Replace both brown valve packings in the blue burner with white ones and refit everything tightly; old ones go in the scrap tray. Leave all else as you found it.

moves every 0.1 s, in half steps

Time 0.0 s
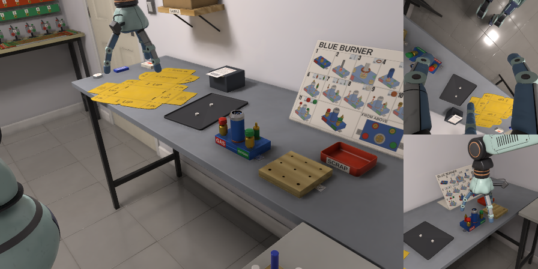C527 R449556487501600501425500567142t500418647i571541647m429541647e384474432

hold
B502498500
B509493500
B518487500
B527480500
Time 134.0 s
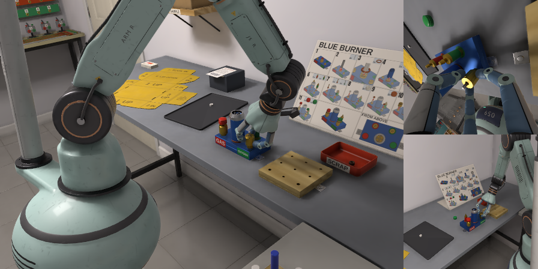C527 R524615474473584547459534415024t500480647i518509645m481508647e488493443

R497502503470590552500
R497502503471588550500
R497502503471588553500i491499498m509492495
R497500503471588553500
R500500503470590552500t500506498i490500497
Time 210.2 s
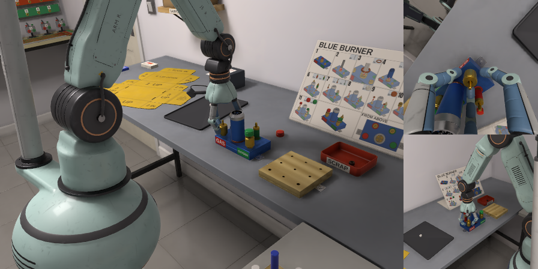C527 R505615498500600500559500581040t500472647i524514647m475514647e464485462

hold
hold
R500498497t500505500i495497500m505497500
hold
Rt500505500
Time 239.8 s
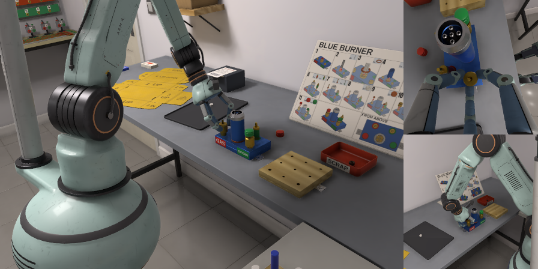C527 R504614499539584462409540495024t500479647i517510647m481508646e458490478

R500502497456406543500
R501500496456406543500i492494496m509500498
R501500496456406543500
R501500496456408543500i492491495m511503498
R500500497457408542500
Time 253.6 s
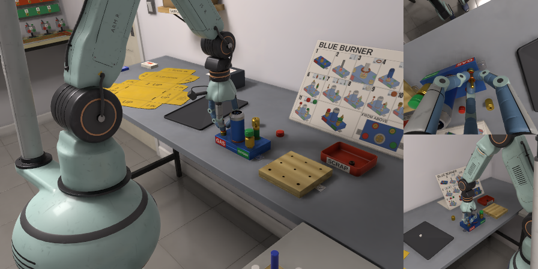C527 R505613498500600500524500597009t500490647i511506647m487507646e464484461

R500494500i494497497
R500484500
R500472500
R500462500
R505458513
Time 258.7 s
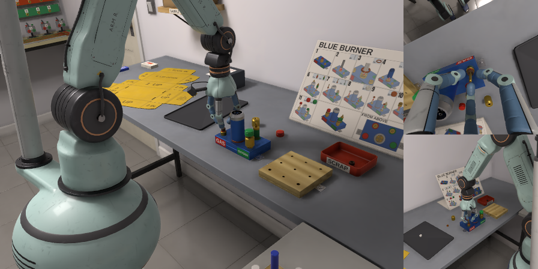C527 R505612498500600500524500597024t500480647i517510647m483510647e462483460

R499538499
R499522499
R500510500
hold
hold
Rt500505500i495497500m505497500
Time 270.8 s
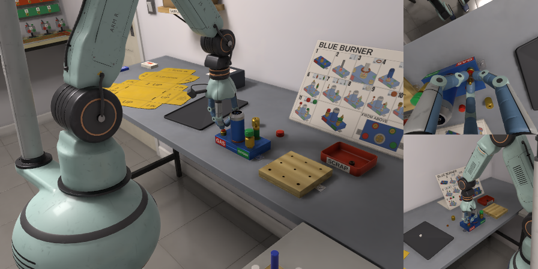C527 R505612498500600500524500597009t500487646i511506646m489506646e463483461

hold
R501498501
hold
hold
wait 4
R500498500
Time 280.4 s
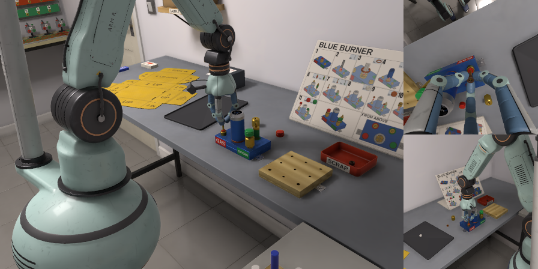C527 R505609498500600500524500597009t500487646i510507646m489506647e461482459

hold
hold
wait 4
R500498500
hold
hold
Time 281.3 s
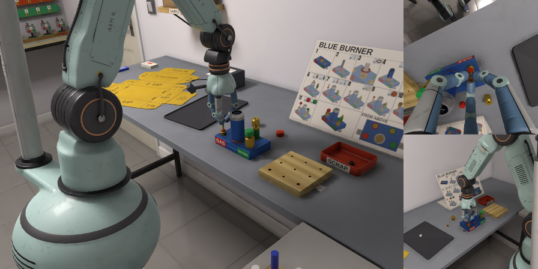C527 R505608498500600500524500597009t500487646i510507646m489506647e461482459

Rt499508497i490495495
Rt499508497
Rt499508497
Rt499507496
hold
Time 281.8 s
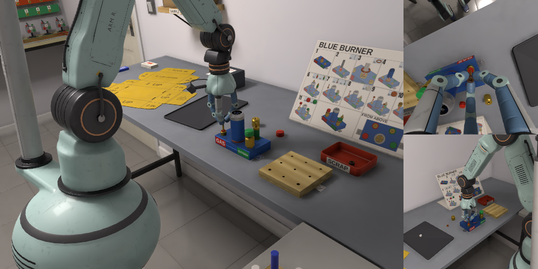C527 R505608498500600500524500597009t500487647i510506647m489506647e461482459

hold
hold
R500498500
hold
hold
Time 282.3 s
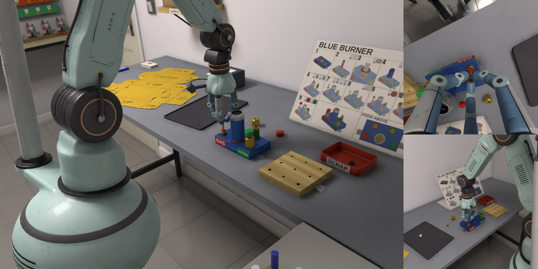C527 R505608498500600500524500597009t500487646i510506646m489506647e461482459

hold
hold
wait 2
R501498501
hold
hold
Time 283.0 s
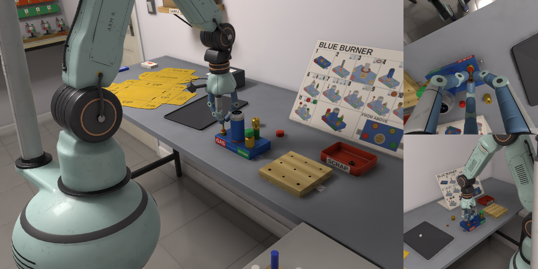C527 R505608498500600500524500597009t500487646i510506646m489506647e461482459

hold
hold
hold
hold
hold
R500498500
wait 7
R499498501
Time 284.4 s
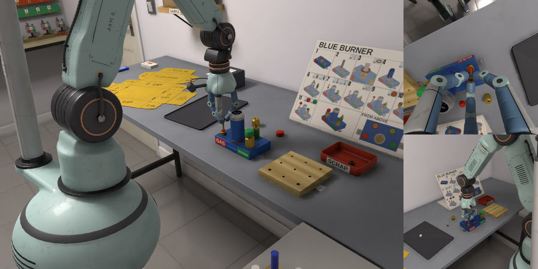C527 R505607498500600500524500597009t500487646i510506646m489506647e461482459

Rt499507497i490494495m511493494
Rt499507496i490494494
Rt499507496
Rt499508496m512493493
Rt499508497
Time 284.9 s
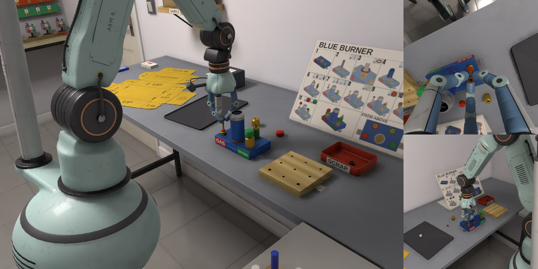C527 R505607498500600500524500597009t500487646i510505646m489506647e460482459

hold
hold
R500498500
hold
R500498500
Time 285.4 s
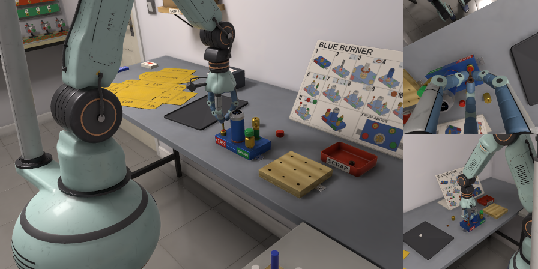C527 R505607498500600500524500597009t500487646i510505646m489506647e460482459

R500496500
R500494500t499508496i490496495
R500492500
R500494500
R500496500
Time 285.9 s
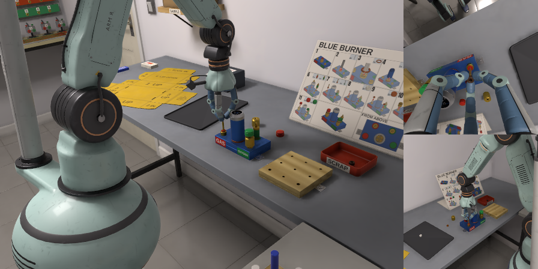C527 R505605498500600500524500597009t500487646i510506646m489506647e459481458

hold
hold
hold
R501478499
R504454498
R518436490500498500500
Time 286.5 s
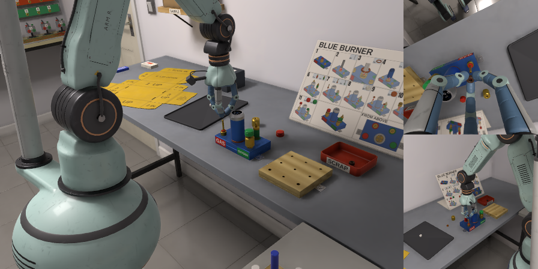C527 R505600498500600500524500597009t500487646i510506646m489506647e457479456

R538432481500496500500
R560454469500494500500
R580486460499492501500
R590510456499490501500
R591520454500488500500
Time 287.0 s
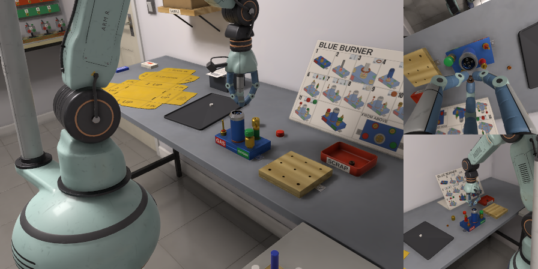C527 R522592489499600500518500598009t500487646i510506646m489506647e461480453

R587522453501488499500
R587522453500490497500
R588524454499490499500
R588524454499490499500
R588524454499490499500
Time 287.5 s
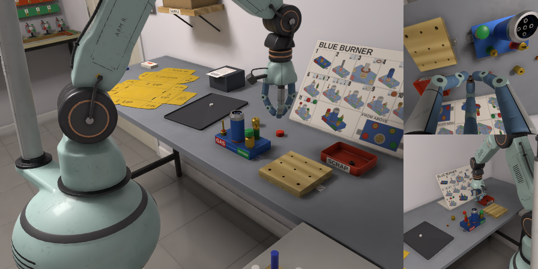C527 R546598477499600500508500600009t500487646i510506646m489506647e478488453

R588522454500490497500
R587522456501490499500
R588524454500490500500
R588526454499490499500
R584526456500490497500
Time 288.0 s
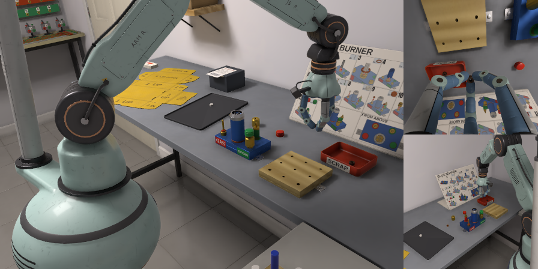C527 R571604464499600500498500600009t500487646i510506646m489506647e495502449

R577534460500490497500
R564542468501492499500
R539544479
R515536493
R501518499
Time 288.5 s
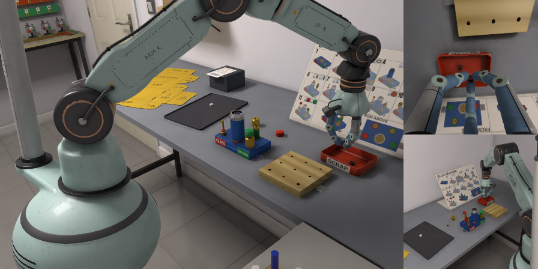C527 R584614457499600501493499600009t500487646i510506646m489506647e507515446

R500508500499500499500
R500500500
hold
hold
hold
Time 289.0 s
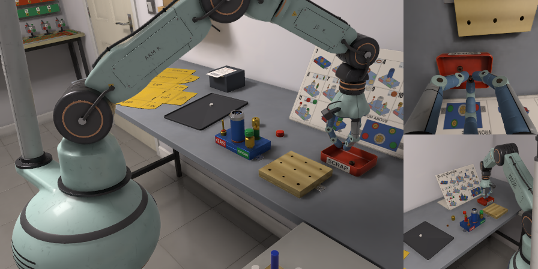C527 R584614457500600500493500600009t500487646i510506646m489506647e507515446

R499516501500496500500
R500532503500494500500t499508496i491497495m511492493
R500538503
R500534500
R499530499
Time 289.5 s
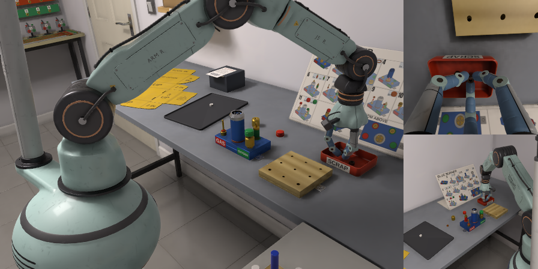C527 R584622458500600500490500599009t500488646i510506646m489506647e509519447

R500522500
hold
hold
hold
Rt499505498i494497497m508495496
Rt500502499i498499499m503499499
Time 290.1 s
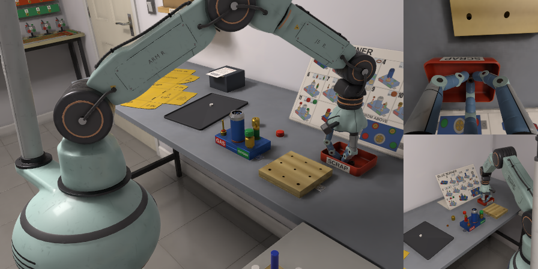C527 R584624458500600500490500599009t500487646i510507646m489506646e509520447

Rt500499500i501501500m499501500
Rt500497500i503502500m497502500
R500502500t500495500i505503500m495503500
Rt500494500i505503500m495503500
Rt500496500m495503500
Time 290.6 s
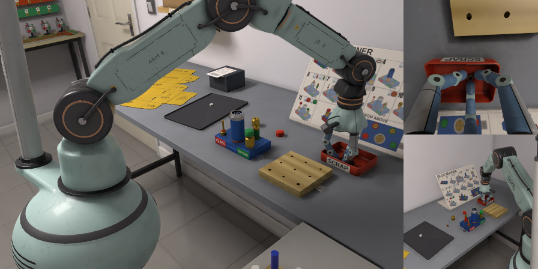C527 R584624458500600500490500599019t500482646i515509646m485508646e509520447

Rt500497500i502501500m495503500
R500496500
R500478500
R500460500t500500501m501500500
R500452500t500501500m502499500
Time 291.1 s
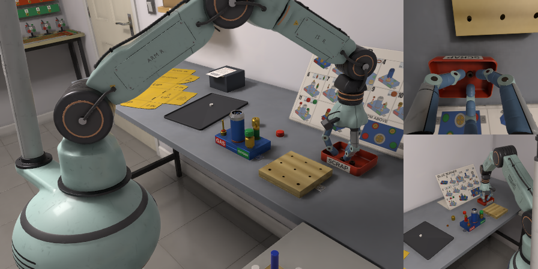C527 R584620458500600500490500599025t500479647i517510646m481511646e508518447

R500458500
R500476500
hold
hold
Rt500499501i501500501m500500501
Rt500490504i509505504m491505504
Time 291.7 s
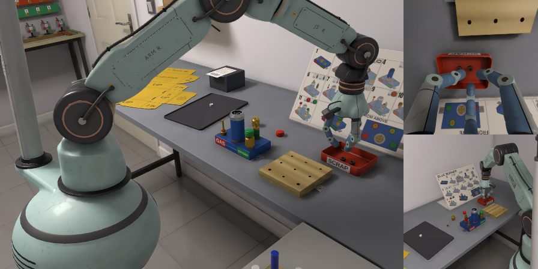C527 R584614458500600500490500599025t500480647i517510647m482510647e507515447

Rt500469506i527515506m473515506
Rt500453503i543525502m457525502
Rt500450496i544525496m456526496
Ri531518494
Rt500484495m485509495
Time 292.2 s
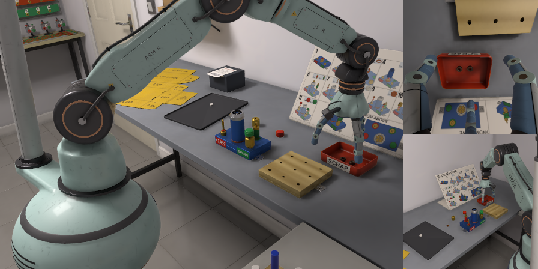C527 R584615458500600500490500599141t500421648i568539648m433539648e507515447

hold
Ri502501499
Rt500499500
R499496501t500508501i493496500m507496500
R495484509t500513500i490494500m510494500
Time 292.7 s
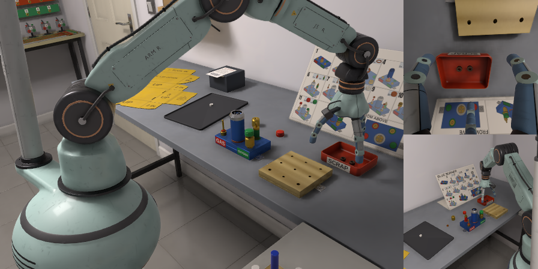C527 R584614458500600500490500599138t500423647i567539647m434538647e506515447

R486474520i490494500m510494500
R471476539t500508499i491495499m509494499
R459484555t500505500i491495500m510494500
R452494565t500505500i491495500m510494500
R449500568t500505500i490494500m511494500
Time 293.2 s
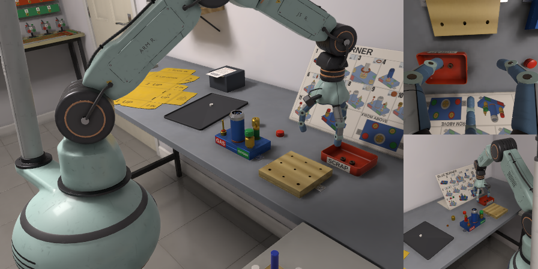C527 R574610471500600500490500599106t500436647i552530647m449529647e500508452

R449502568t500507500i490494500m510494500
R450502566t500508500i490494500m510494500
R449504568t500509500i490494499m511494497
R452502567t500508500i490494495m510494493
R449502568t500508500i490494491m511494488
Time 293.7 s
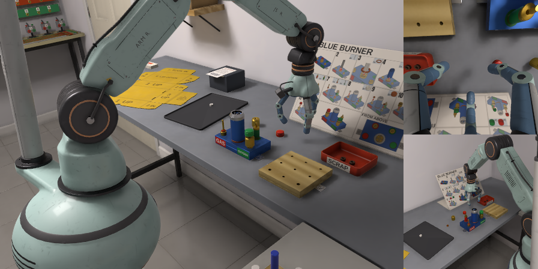C527 R561610489500600500490500599073t500448647i536521644m466520642e493504460

R449502568t500508500i489493487m510494489
R449504568500502500500t500511495i490494491m510495493
R450504566t500512491i491495495m509495497
R452502567t500512488i491495498m506497499
R451502569t500513490i494497499m505497499
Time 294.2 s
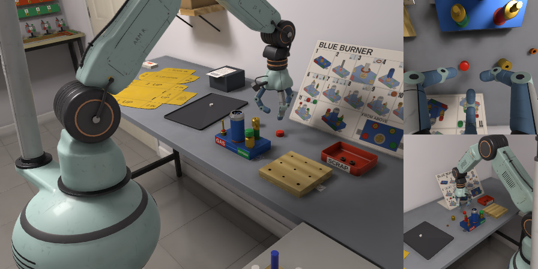C527 R548611506500600500491500600042t500464638i523513633m478513633e486501468

R450504566t500510494i495497499m505497500
R449504568t500507498i496498500
R449502568t500505499
R449502568t500504500
R450504566t500503500
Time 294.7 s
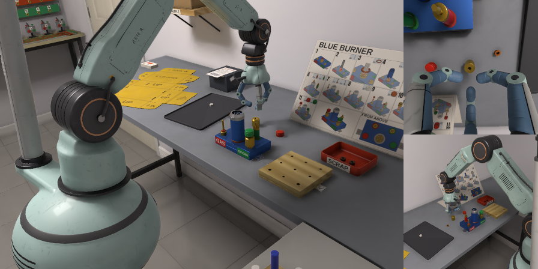C527 R534612524500600500491500600026t500476632i517510633m483510633e480502476

R451504569t500504499i497498498m503498498
R451504569t500501500i500500499m500500499
R449504568t500503499i497498498m503498498
R449504568t500502501i501501501m499501501
R452502567
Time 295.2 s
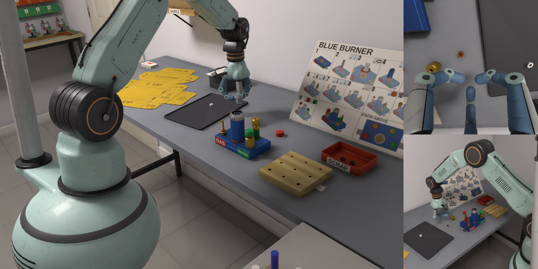C527 R519613544500600500491500600021t500480632i515509632m485509632e475505485

R451504569m498501501
R449504568
R450502566500502500500
R449504568
R451508569
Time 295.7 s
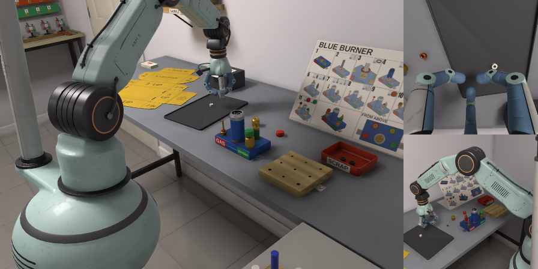C527 R507614561500600500492500600022t500481633i516510633m483510632e469511494

R453514563
R460524553
R472530537
R486532520
R496526507
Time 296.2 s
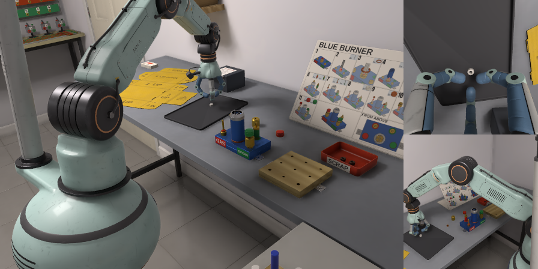C527 R497621573500600500492500600022t500481633i516510633m483510632e466519502

R500514500
hold
hold
hold
R496516499
R494532497
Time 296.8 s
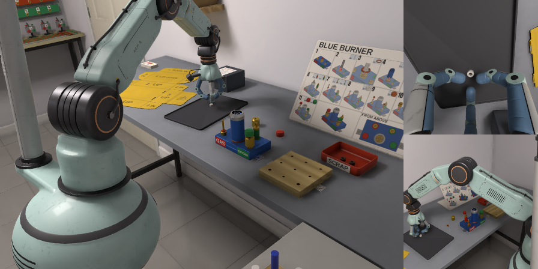C527 R497623573500600500492500600022t500481633i516510633m483510632e466520503

R497532497
R499522499
R500512500
hold
hold
Rt500506499i496497500m504498500
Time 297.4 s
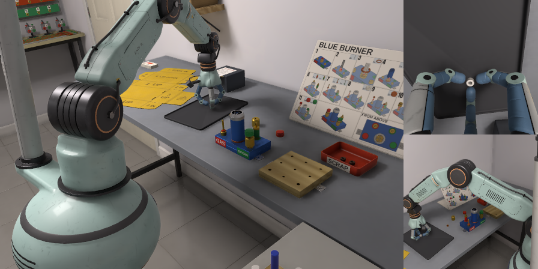C527 R497628572500600500492500600022t500481633i516510633m483510632e466523504

hold
R501500499t500505500i496497500m504498500
Rt500504500i495497500m504497500
Rt500504500m504497500
Rt500499500i499500500m501500500
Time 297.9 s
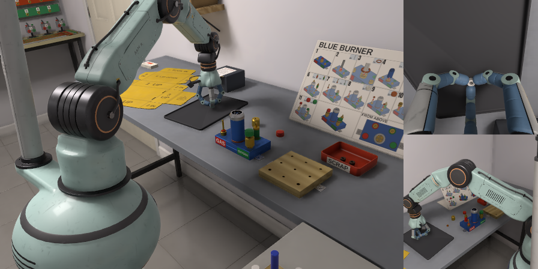C527 R497628572500600500492500600010t500488633i511506633m488507633e466522504

Rt500501498i497498497m503498497
Rt500503497i494497495m506497495
R500500500i495497496m505497496
R500490500
R500478500
